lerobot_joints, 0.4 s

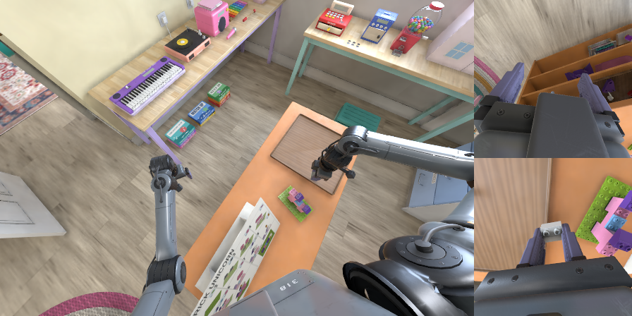R joints 24 85 -54 117 -68 -19 70, 281 -455 904, -4 -5 -100, -73 68 -1, 31. L joints 18 -3 -11 79 3 -97 9, 529 154 849, 0 0 -100, 0 -100 0, 94. Torso joints 592. Base. Camera 214 -23 1621, 37 -16 -92, -39 -92 0
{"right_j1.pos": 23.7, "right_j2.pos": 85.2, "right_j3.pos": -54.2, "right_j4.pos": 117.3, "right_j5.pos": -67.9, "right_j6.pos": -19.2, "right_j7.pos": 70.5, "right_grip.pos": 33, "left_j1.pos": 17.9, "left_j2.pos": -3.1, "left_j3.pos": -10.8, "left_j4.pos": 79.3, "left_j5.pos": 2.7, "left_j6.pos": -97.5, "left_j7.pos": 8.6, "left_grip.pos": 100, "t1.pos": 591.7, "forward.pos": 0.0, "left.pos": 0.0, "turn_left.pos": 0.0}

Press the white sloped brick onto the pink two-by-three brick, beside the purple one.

{"right_j1.pos": 32.0, "right_j2.pos": 77.1, "right_j3.pos": -59.5, "right_j4.pos": 128.1, "right_j5.pos": -79.3, "right_j6.pos": -23.4, "right_j7.pos": 115.7, "right_grip.pos": 1, "left_j1.pos": 17.9, "left_j2.pos": -3.2, "left_j3.pos": -10.8, "left_j4.pos": 79.3, "left_j5.pos": 2.7, "left_j6.pos": -97.5, "left_j7.pos": 8.5, "left_grip.pos": 100, "t1.pos": 591.5, "forward.pos": 0.0, "left.pos": 0.0, "turn_left.pos": 0.0}
